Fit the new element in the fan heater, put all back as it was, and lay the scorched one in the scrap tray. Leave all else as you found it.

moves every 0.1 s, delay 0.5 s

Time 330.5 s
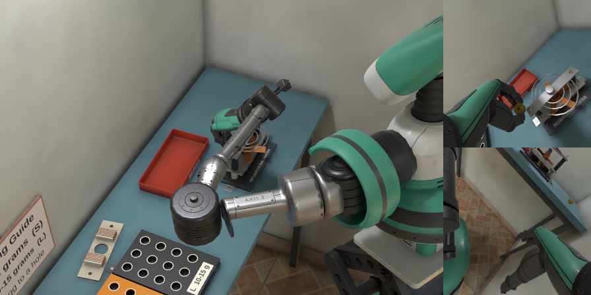C545 R615855578500600500401500517096t515488623i521606624m504606625r488607622l472604602e710784538 L504791552499600500580501440018t514471624i524438625m506437626r490457556l478458551e487750461

L496522478501517500500
L499523477500517500500
L503524477500517500500
L505526479500517500500e514493484
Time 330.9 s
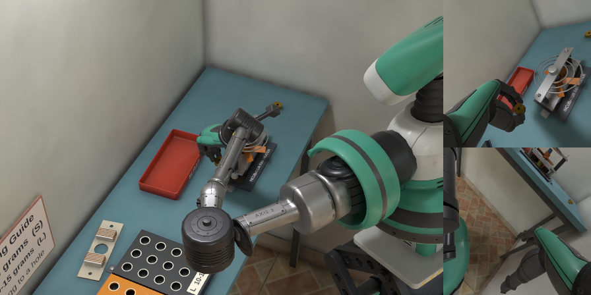C545 R615854578500600500401500517096t515488623i521606624m504606625r488607622l472604602e710784538 L498797545499600500564500423017t514471624i524439625m506438625r490457556l478458551e493746442

L507527482500516499500t501486496i498507497m500507497
L506525486500514500500t501488497i498507498m501506498
L505520492500511500500t501489497i499506498
L504514496500509500500t501494499i499504499m500503499
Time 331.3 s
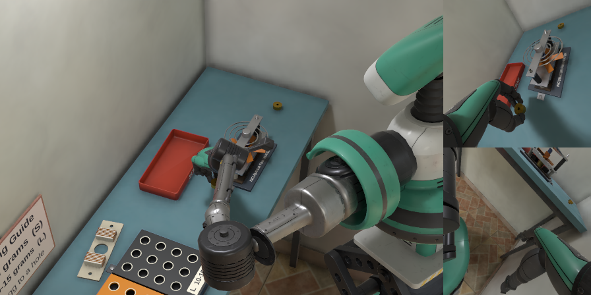C545 R615854578500600500401500517096t515488623i521606624m504606625r488607622l472604602e710784538 L496807535499600500542501409017t514471624i524439625m506438625r490457556l478458551e501740430

L502509498500506500500t500499500i500501500m499501500
L501506499500503500500t500501500i500499500m499499500
Lt500501500i500498500m500498500
Lt500501500i500498500m500498500
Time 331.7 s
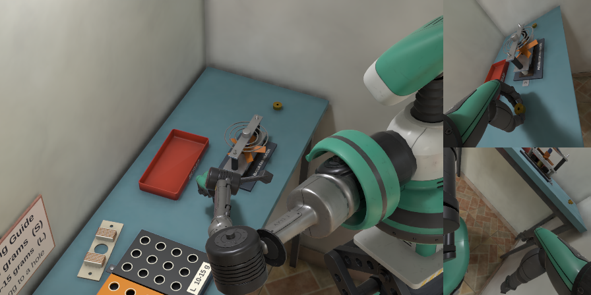C545 R615854578500600500401500517096t515488623i521606624m504606625r488607622l472604602e710784538 L498819527499600500517501402018t514471624i523438625m506438625r490457556l478458551e506738425

Lt500502500i500497500m500497500
Lt500504500i500497500m500497500
Lt500502500i500496500m500497500r500500501l500500501
Lm500498500r500500503l501502503
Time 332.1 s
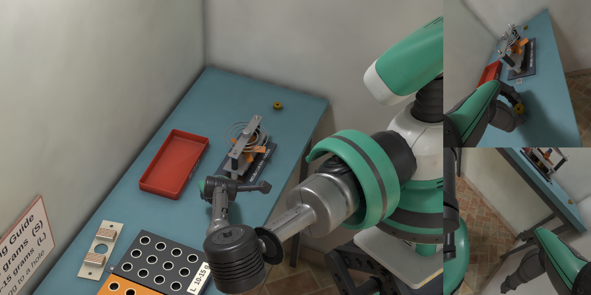C545 R615854578500600500401500517096t515488623i521606624m504606625r488607622l472604602e710784538 L499823526499600501510501400021t514473625i524438625m505437626r490457556l478458551e505738426

L500498500t501499500i500498500r500501504l500501503
L500496500i500499500m501499500r500502507l501502505
L500491500r500501504l500501503
L500485500r500500504
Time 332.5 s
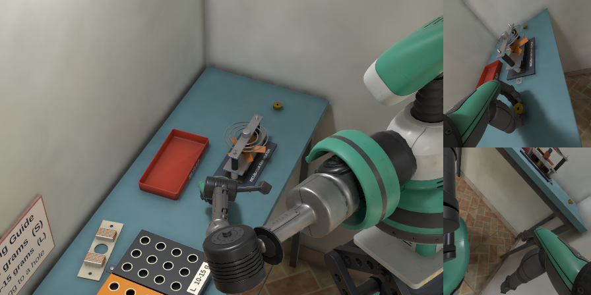C545 R615855578500600500401500517096t515488623i521606624m504606625r488607622l472604602e710784538 L499823526499600501510501400027t514476624i524434625m506433626r490457556l478458551e505738426

L500476501t500498500i500501500m500501500r500500502l500500502
L499466503500498500500r500500502
L497459508500496500500r500500502
L499458516500495499500r500500502l500500502
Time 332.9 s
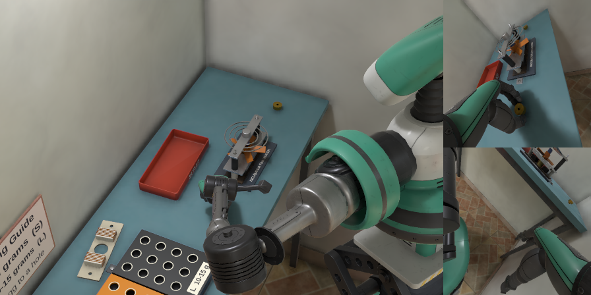C545 R615854578500600500401500517096t515488623i521606624m504606625r488607622l472604602e710784538 L499822526499600501510501400029t515476624i524432625m506432626r490459561l478460555e505738426

L501461525500495499500r500501501
L504467532500495500500r500501501
L508474537500494500500l501500501
L512480541500494500500
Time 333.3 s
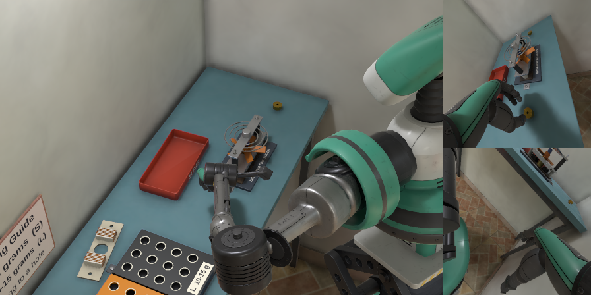C545 R615854578500600500401500517096t515488623i521606624m504606625r488607622l472604602e710784538 L499810527499600501512501401026t515474624i524432625m506432626r490459564l478460558e508735423

L515485542500495500500
L518489542500495500500e475519553
L521494542500495501500
L522499541500495501500
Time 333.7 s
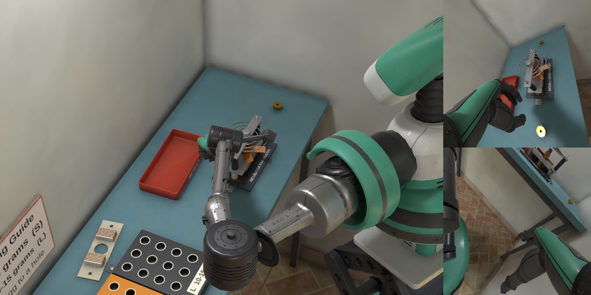C545 R615854578500600500401500517096t515488623i521606624m504606625r488607622l472604602e710784538 L499795537499600501518501402026t515474624i524433625m506432626r490460566l478460559e503738428

L520506536500495500500
L514512527501496500500
L508516516501497500500
L504518506
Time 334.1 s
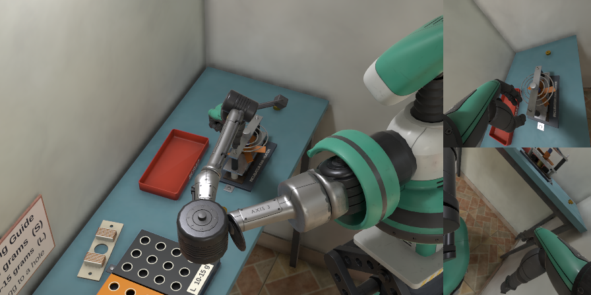C545 R615854578500600500401500517096t515488623i521606624m504606625r488607622l472604602e710784538 L506788557500600500528500404026t515474624i524433625m506432626r490460566l479461560e490748448

L501517500t500495500i500505500m500506500
L500512499
L500508499t500495500i500505500m500506500
Lt500495500i500506500m500506500
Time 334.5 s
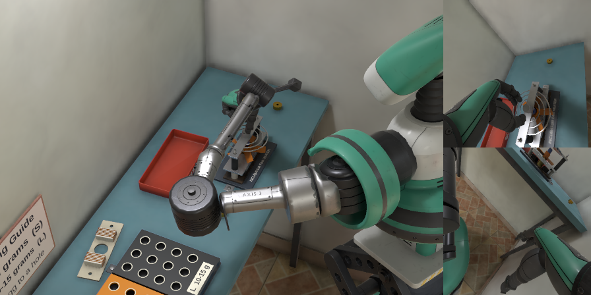C545 R615855578500600500401500517096t515488623i521606624m504606625r488607622l472604602e710784538 L514791571500600500534501406026t515474624i524433625m506432626r490460566l479461560e486754470

Lt500500499i500506500m500501500
L500500500t500492498i499504499m500504498r500500499l500500499
Lt501483494i498506497m500507496r500500497l500500497
Lt502478493i498507497m499508496
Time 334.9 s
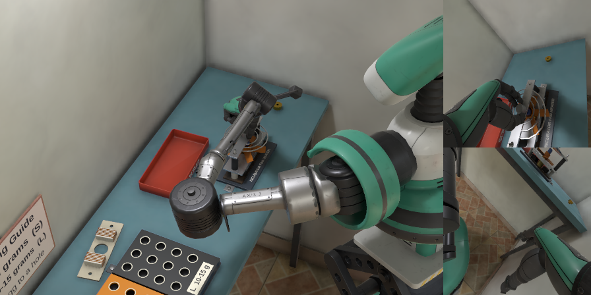C545 R615854578500600500401500517096t515488623i521606624m504606625r488607622l472604602e710784538 L514798572500600501535501406018t515470625i524437626m506437626r490460566l479461560e486757471

Li498508497r500500497
Li498510497m499510496r500500497l501500498
Lt503480493r500500497l501499498
L500498500r500500497l501499498
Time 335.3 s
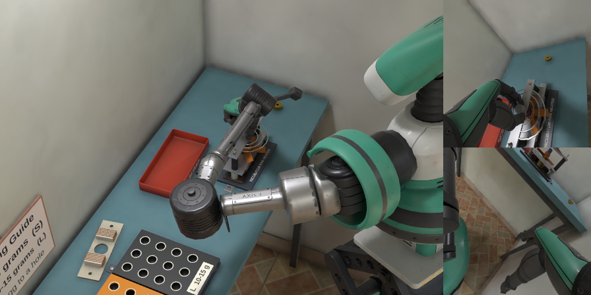C545 R615855578500600500401500517096t515488623i521606624m504606625r488607622l472604602e710784538 L514798572499600501535501406015t515470624i524440626m506440625r490460566l479460559e486757471

L500494500t503479492i499511496r500500497l500500498
L500490500m500510495l500500498
L500488500t503478492i498511496m500511495r500499497l500500498
L500486500l500499498
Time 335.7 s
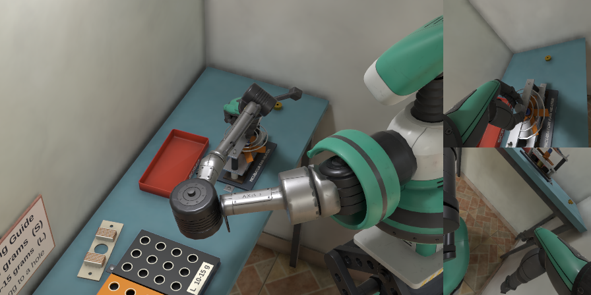C545 R615854578500600500401500517096t515488623i521606624m504606625r488607622l472604602e710784538 L514798572500600501535501406013t515468624i523439625m505440625r490460563l479460557e486757471

L500485500
L500485504500501500500e499493506
L501485511500502500500t502478492i498512496r499499499l500499499
L501488522499504500500
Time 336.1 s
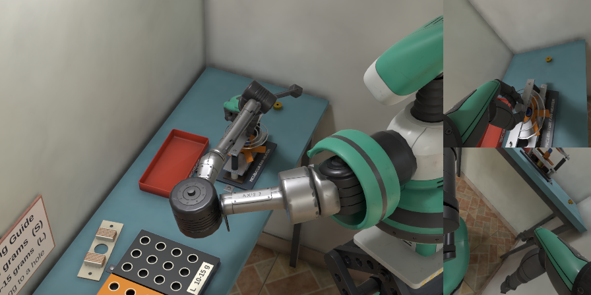C545 R615854578500600500401500517096t515488623i521606624m504606625r488607622l472604602e710784538 L514796572499600501535501406012t515467624i524439625m506440625r491460559l479460554e486757471

L501494536500506500500
L502500546500506500500r500498499
L502505549500506500500
L502507549501507500500
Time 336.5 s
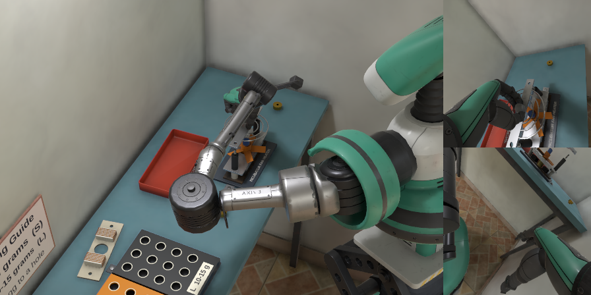C545 R615854578500600500401500517096t515488623i521606624m504606625r488607622l472604602e710784538 L514789573499600501534501406012t515467624i524439625m506440625r491459557l479459552e486755472

L502510548501507501500e512502539
L502513547501506501500e514502538
L502515547501506500500e517504536
L502520546501507500500e519506535
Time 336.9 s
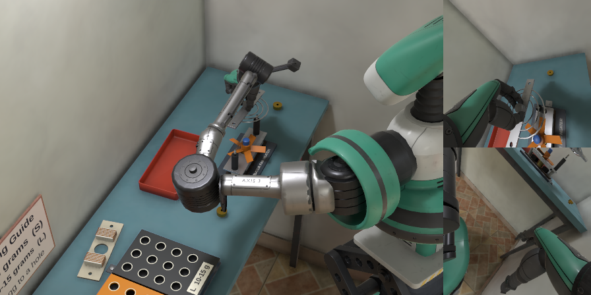C545 R615855578500600500401500517096t515488623i521606624m504606625r488607622l472604602e710784538 L515788589500600500526500403012t515467624i524439626m506440625r490458556l478458551e487756486

L501523544501507500500
L501529539501506500500
L501534534502506500500
L501538525501506501500
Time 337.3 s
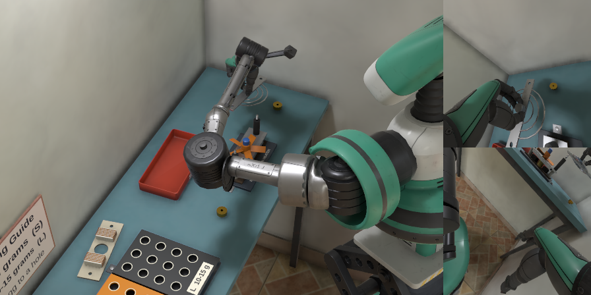C545 R615854578500600500401500517096t515488623i521606624m504606625r488607622l472604602e710784538 L515792607499600500518500402012t515467624i524439626m506440625r490457556l478458551e492757504

L500537516501506501500
L500532508501505500500
L499522502
L500514500501501500500t500488497i499507498m500506498
